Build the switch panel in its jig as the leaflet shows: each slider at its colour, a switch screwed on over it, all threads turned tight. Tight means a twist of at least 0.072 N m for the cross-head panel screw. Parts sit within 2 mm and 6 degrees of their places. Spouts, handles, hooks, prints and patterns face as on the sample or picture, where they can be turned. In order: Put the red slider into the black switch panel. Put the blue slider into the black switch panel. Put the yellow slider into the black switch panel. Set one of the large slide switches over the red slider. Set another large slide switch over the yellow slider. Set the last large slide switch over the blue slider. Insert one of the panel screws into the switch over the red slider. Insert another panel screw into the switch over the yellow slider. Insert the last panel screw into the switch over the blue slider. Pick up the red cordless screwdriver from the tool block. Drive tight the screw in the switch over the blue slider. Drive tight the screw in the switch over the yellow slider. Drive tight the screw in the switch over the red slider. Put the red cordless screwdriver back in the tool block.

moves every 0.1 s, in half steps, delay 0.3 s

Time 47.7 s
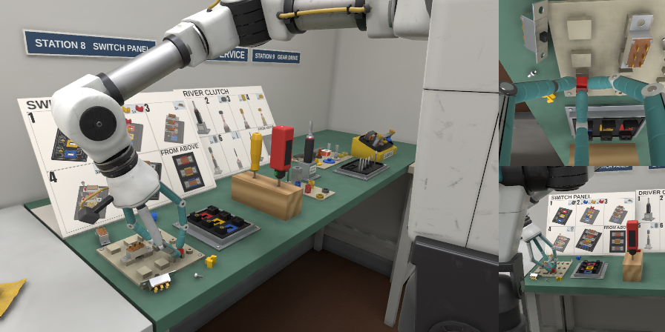C517 R469591390531589533468477592011t500486699i511507699m493504699e502484422

R513466559
R520476593500498500500i499499499m499500500
R526484621500496500500m499500500
R529488634
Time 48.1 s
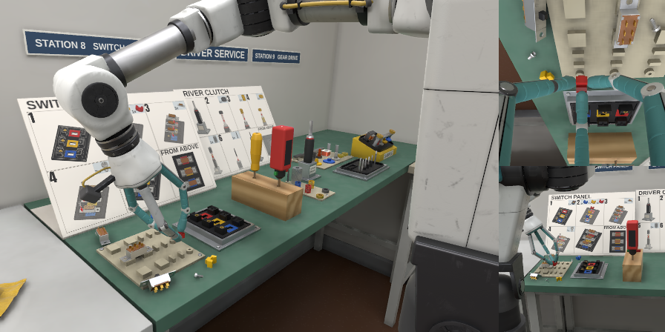C517 R470584394531589533468477592013t500485700i512507700m491505699e504480425

R530488636502496499500
R529490630502496499500e568482549
R525500606502496499500
R517518573
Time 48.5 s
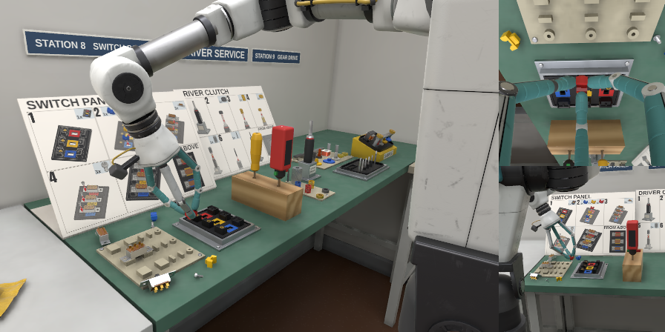C517 R474581414530589533466478591014t500485700i512507699m490505699e515476435

R508534540
R504538516i500499500
R501528502
hold
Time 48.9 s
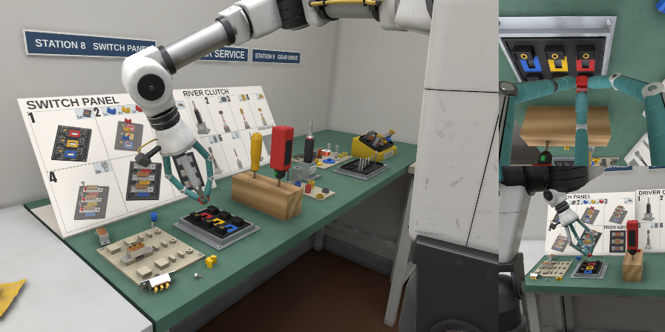C517 R477582432530589534464477591014t500485700i512507699m490505699e525474442

R500504496
hold
hold
hold
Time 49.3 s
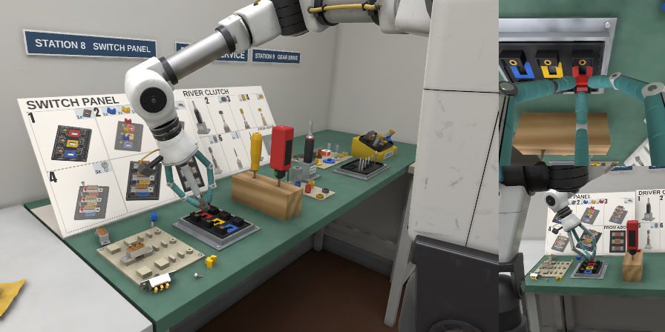C517 R477587433530589534464477591014t500486700i513507699m490505699e524477442

R499504498t500500499
R499510498500502500500
R499516498i499499500
R499516498t500502500i496498499m502499500
R501516497t500503499m502499499
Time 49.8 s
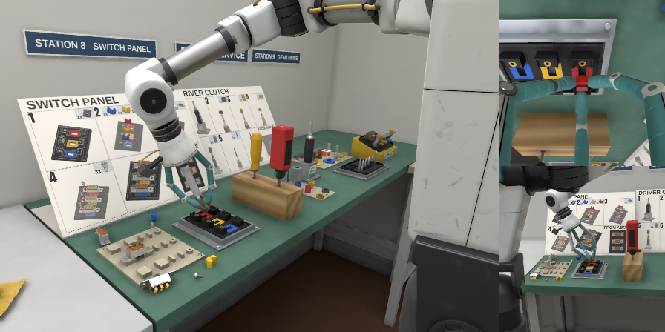C517 R477588433530589534464477591014t500485699i513507699m490505699e524477442

R501512497m502499499
R501508497t500503500i498497499
hold
Ri497496499m501500500
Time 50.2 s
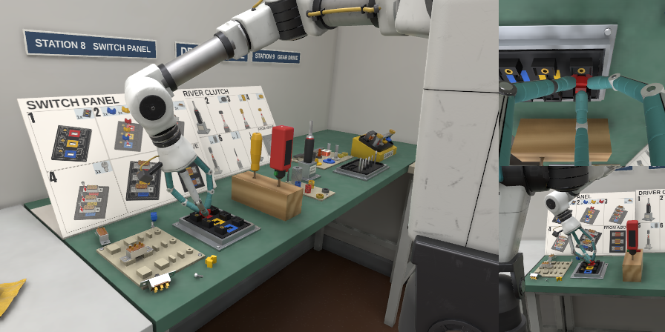C517 R477591433530589534465477591012t500486699i511507699m492504698e523479442

Rt500502499i498497498
Rt500501499i499497499m499500500
Rm498501501
Rt500501500i499499500m499500500
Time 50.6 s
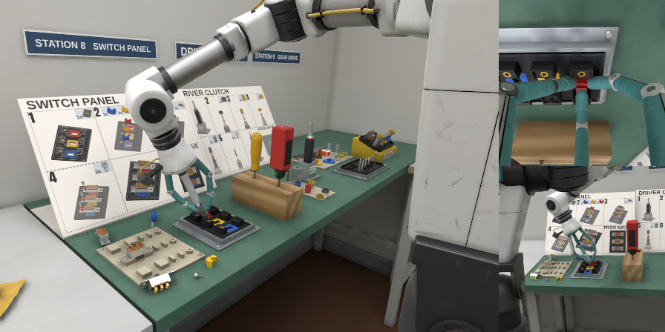C517 R477592433530589534465477591011t500486700i511507699m493504698e523480442

Rt500501500i499500500m501500500
Rt500499500i500501500m500500499
Rt500498500i501501500m499501500
Rt500497500i502501500m498501500
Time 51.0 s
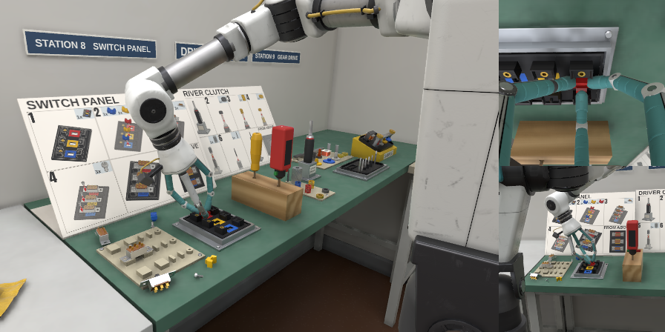C517 R477592433530589534465477591012t500486699i512507699m492504698e523480442

Ri503501500m498502500
Rt500499500m495503501
Rm495503501
hold
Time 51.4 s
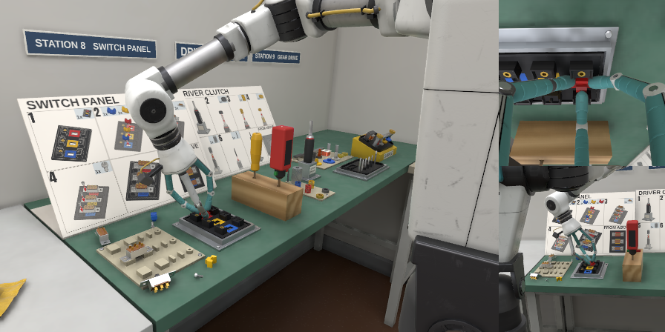C517 R477592433530589534465477591016t500483699i513509699m491505698e523480442

Rm498501501
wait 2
R501488497
R500474496t500499500i502500500m498501500
R497454497501502502500
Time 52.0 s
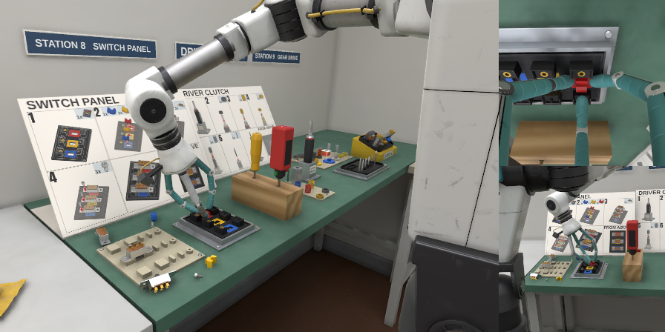C517 R477592433530589534465477591022t500482699i515509699m485509700e523480442

R492442496503508507500t500499500
R478448498510522520500
R463464497515536535500
R449482495519546546500
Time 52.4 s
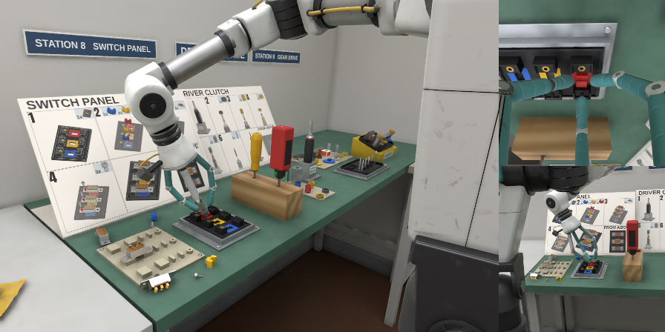C517 R477589433530589534465477591024t500482699i516509699m484510700e524478442

R441492496520552552500
R439496497517556556500
R437498496513558557500
R437498496509558559500e500498500
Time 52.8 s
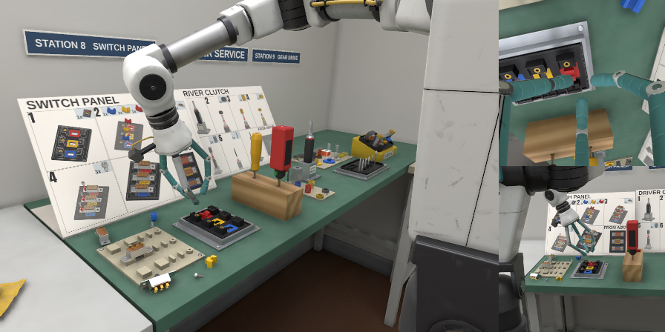C517 R471582433521591536486467593025t500481699i517509699m483510700e526474443

R439498497506556557500
R443500496506554555500
R449504495502548552500
R462518495501536538500
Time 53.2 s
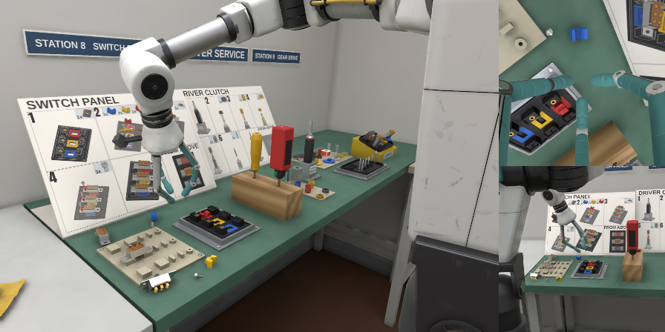C517 R459582433503592539529462588025t500481699i517509699m483510700e526474443

R475532496501522525500
R489538498
R495534498500504506500
R499522498
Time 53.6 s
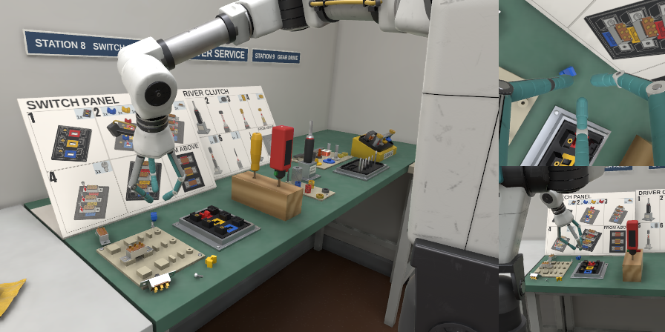C517 R449583433488590542562474574025t500481699i517509699m483510700e525475443

hold
hold
hold
hold
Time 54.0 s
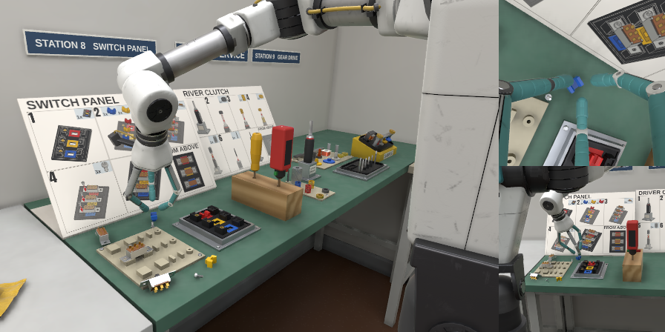C517 R447589433485589543567477571025t500481699i517509699m483510700e524479442

R502502495
R502508495
R501516497
R501520497
R501520497
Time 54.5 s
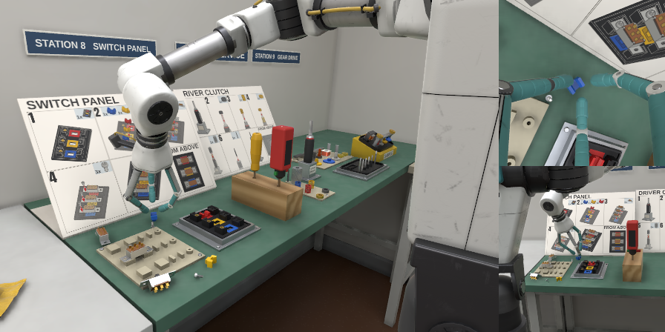C517 R447590433485589543567478571025t500481699i517509699m483510700e524479442

R501516497
hold
hold
hold
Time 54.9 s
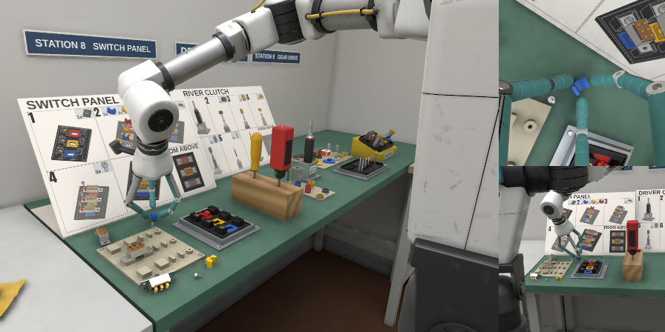C517 R447594432485589543567478571025t500481699i517509699m483510700e523482442

hold
Rt500505500i496498500m505497500
hold
Rt500501500i499500500m501499500
Rt500503499i495498499m504497498
Rt500501500i499499500m501499500
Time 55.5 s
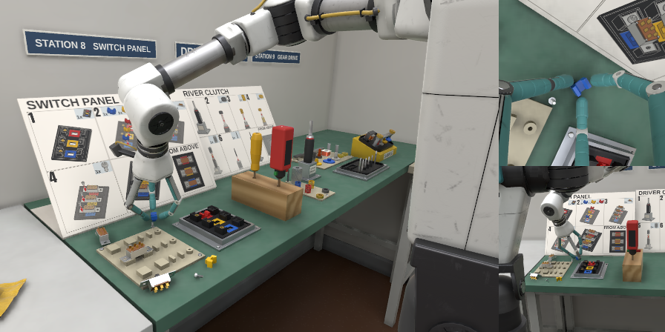C517 R447595432485589543567478571023t500483699i516509699m484509700e523482442

Rt500503499i496498499m504497499
hold
Rt500503499i498499499m504497498
hold
